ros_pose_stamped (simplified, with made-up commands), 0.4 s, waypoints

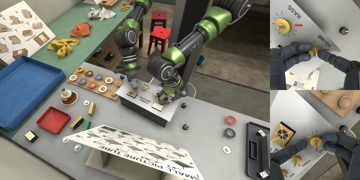R 482 -95 117, 1 0 -100, -69 -72 -1, 29, tips 0 -23 129, 12 23 130, -12 23 130. L 481 113 120, 1 0 -100, -63 78 -1, 10, tips 0 13 128, 12 -13 130, -12 -14 131. Base. Camera 854 176 703, -48 -33 -81, -53 85 -4
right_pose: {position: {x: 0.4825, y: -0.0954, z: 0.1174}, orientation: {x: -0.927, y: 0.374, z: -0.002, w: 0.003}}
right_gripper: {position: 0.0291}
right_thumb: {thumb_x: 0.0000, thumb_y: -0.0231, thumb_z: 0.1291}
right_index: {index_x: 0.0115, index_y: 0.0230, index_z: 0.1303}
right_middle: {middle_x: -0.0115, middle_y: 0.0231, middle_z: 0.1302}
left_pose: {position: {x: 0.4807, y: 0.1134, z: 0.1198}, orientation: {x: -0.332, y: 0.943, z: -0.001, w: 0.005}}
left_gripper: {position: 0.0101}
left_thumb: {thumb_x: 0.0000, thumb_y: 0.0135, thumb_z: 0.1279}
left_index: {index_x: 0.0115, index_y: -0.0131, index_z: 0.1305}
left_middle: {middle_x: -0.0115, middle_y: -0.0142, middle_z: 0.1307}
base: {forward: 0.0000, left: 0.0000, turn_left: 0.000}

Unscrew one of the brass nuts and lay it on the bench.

right_pose: {position: {x: 0.4819, y: -0.0955, z: 0.1144}, orientation: {x: -0.927, y: 0.375, z: 0.001, w: 0.000}}
right_gripper: {position: 0.0339}
right_thumb: {thumb_x: 0.0000, thumb_y: -0.0282, thumb_z: 0.1322}
right_middle: {middle_x: -0.0115, middle_y: 0.0233, middle_z: 0.1300}
left_pose: {position: {x: 0.4801, y: 0.1125, z: 0.1189}, orientation: {x: -0.758, y: 0.653, z: 0.001, w: 0.001}}
left_gripper: {position: 0.0000}
left_thumb: {thumb_x: 0.0000, thumb_y: 0.0095, thumb_z: 0.1268}
left_index: {index_x: 0.0115, index_y: -0.0083, index_z: 0.1282}
left_middle: {middle_x: -0.0115, middle_y: -0.0090, middle_z: 0.1276}
base: {forward: 0.0002, left: 0.0001, turn_left: 0.000}
